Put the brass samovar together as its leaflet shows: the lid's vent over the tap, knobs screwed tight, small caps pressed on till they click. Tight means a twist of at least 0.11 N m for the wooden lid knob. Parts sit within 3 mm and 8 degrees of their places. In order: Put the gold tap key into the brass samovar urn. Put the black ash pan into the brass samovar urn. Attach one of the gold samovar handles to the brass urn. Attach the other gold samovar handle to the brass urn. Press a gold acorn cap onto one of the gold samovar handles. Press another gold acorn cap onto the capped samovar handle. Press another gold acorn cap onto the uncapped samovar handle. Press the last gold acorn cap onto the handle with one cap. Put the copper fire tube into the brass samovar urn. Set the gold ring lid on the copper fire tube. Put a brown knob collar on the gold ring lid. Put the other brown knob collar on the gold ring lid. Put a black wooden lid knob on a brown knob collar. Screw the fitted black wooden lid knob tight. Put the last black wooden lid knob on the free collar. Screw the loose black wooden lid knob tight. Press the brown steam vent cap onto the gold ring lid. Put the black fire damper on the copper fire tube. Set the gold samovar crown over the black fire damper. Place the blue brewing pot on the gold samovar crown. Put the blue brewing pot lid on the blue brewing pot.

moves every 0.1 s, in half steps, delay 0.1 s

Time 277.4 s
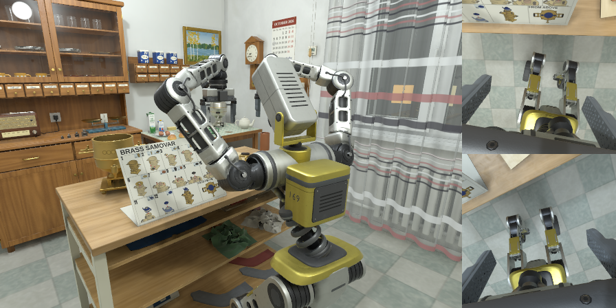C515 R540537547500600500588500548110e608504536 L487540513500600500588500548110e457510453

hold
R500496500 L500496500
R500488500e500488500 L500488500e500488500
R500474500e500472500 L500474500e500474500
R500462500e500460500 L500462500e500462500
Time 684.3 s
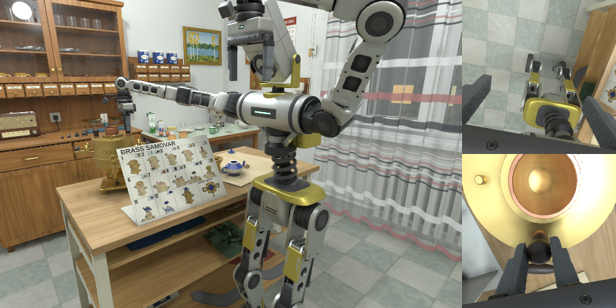C515 R374558577500600500451500587027e445518582 L510500425500600500438500579110e575468403

R500502500500610500500e500494500
R501502498498610499500
R501502498498608499500
R500502500498608499500
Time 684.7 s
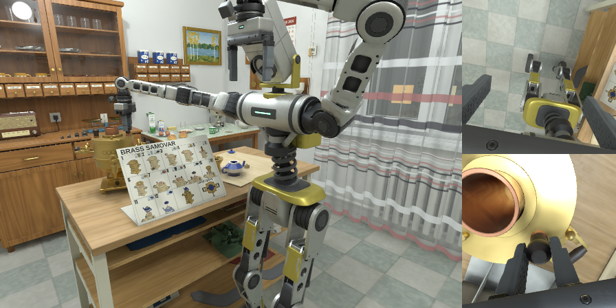C515 R374558577500600500528500596027e445518582 L510500425500600500438500579110e575468403

R500502500498608499500
R500502500500608500500
R498502499500608500500
R498502499500610500500e504496500
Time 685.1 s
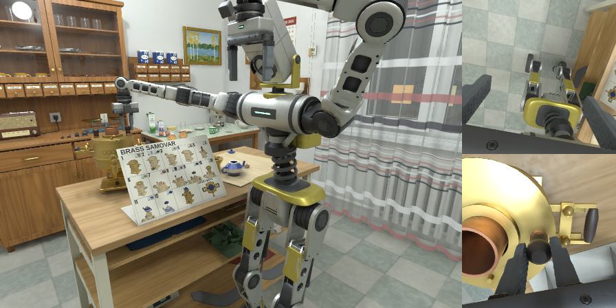C515 R374558577500600500588500548027e444518582 L510500425500600500438500579110e575468404

R498502499500610500500
R500502500500608500500
R500502500500608500500
R500502500500608500500
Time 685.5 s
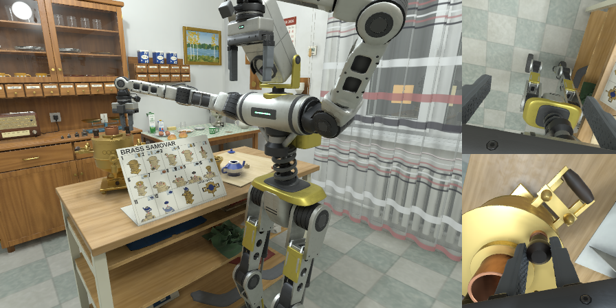C515 R374558577500600500596500471027e444518582 L510500425500600500438500579110e575468404

R498502499500602500500
R498502499500564500500
R498502499500524500500
hold
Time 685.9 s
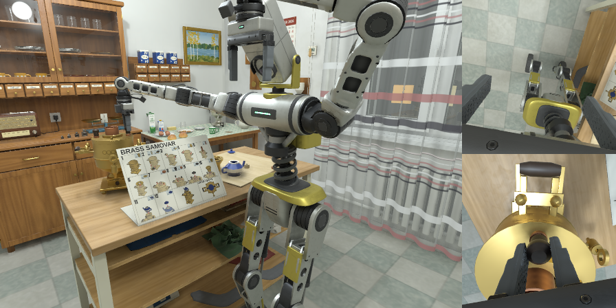C515 R374558577500600500557500418027e444518582 L510500425500600500438500579110e575468404

hold
R498502499500500500510
R498502499500500500508
hold
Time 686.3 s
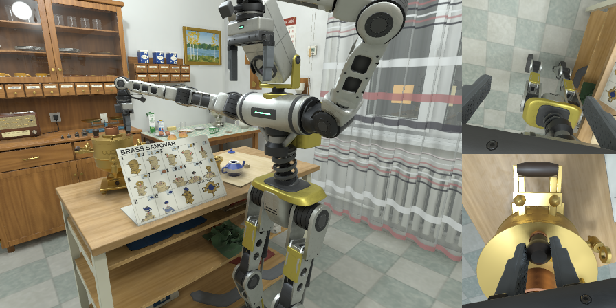C515 R374558577500600500556500417036e444518582 L510500425500600500438500579110e575468404

hold
R502500501500492500500
R500500500500454500500
R500498500500414500500e502494501
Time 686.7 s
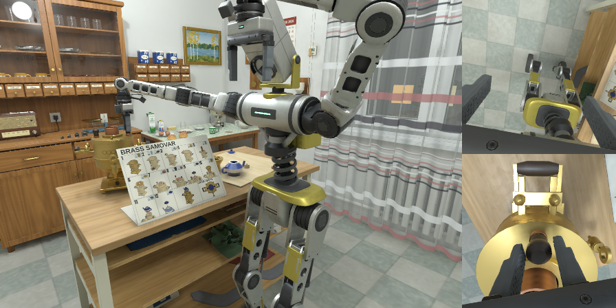C515 R374558577500600500557500418035e444518582 L510500425500600500438500579110e575468404

R500498500500394500500
R500498500500390500500
R500500500500388500500
R500500500500388500500
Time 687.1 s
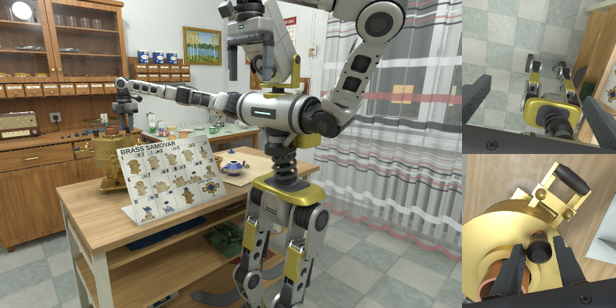C515 R374558577500600500597500474035e444518582 L510500425500600500438500579110e575468404

R500502500500388500500
R500500500500388500500
R500500500500390500500e502494501
R500500500500390500500
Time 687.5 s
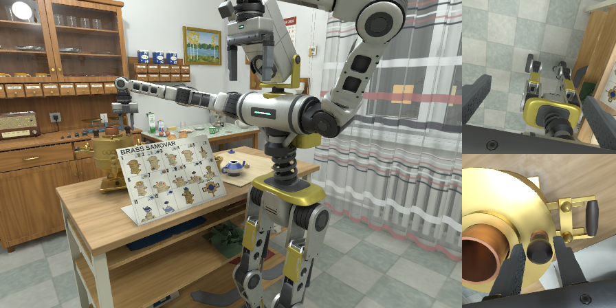C515 R374558577500600500585500553035e444519582 L510500425500600500438500579110e575468404

R500500500500388500500
R502500501500388500500
R500500500500388500500
R500500500500388500500
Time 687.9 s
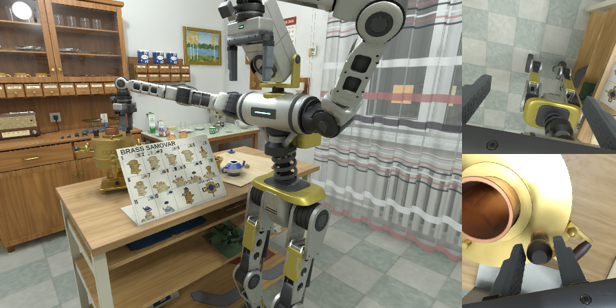C515 R374558577500600500520500598035e445518582 L510500425500600500438500579110e575468403

R500500500500390500500
R500500500500390500500e503494499
R500500500502388501500
R500498500500388500500
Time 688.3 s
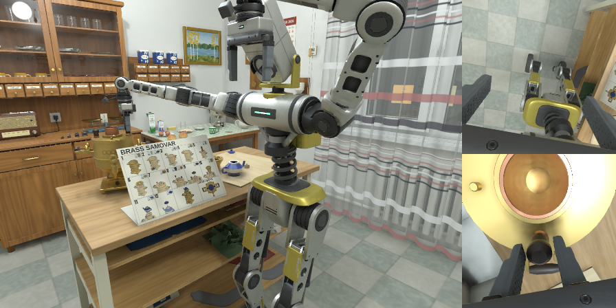C515 R374558577500600500443500582035e445518582 L510500425500600500438500579110e575468404

R500500500500388500500
R500502500500390500500
R500500500502390501500
R500500500502388501500
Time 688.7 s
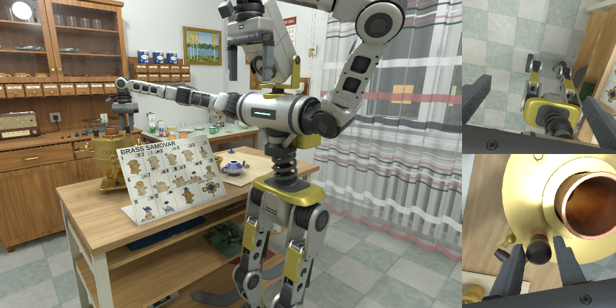C515 R374558577500600500401500515035e444518582 L510500425500600500438500579110e575468404

R500500500500388500500e502494501
R500500500500388500500
R500498500500388500500
R500500500500396500481
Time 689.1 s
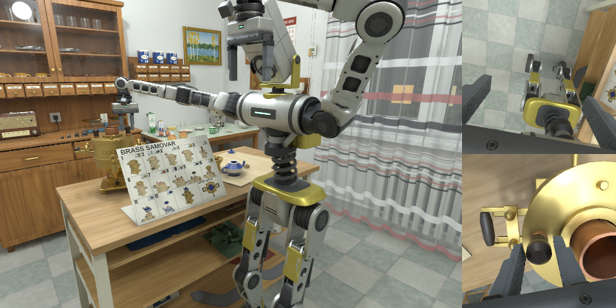C515 R374558577500600500421500439035e445517582 L510499425500600500438500579110e575468404

R500502500500434500500
hold
R500500500500496500500
R500500500500508500500
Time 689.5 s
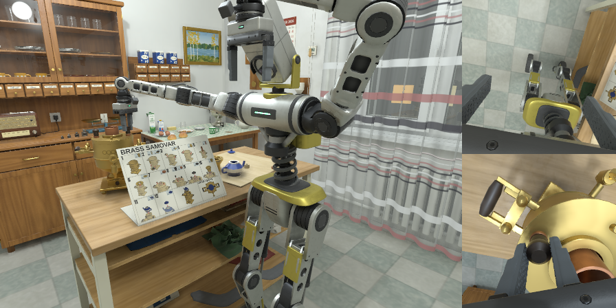C515 R374558577500600500460500408027e444518582 L510500425500600500438500579110e575468404

R500502500500544500500
R499502502500584500500
R499502502500604500500
R499502502500608500500e502496501
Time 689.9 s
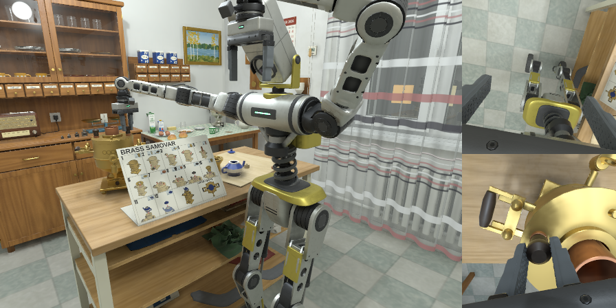C515 R374558577500600500434500425027e444518582 L510500425500600500438500579110e575468404

R499502502500608500500
R499502502500610500500
R499502502500610500500
R498502504500608500500
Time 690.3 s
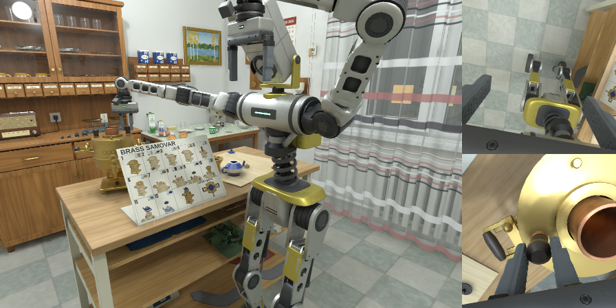C515 R374558577500600500400500494027e444518582 L510500424500600500438500579110e575468404

R498502504500608500500
R499502502500608500500
R499502502500608500500e502494501
R499502502500608500500
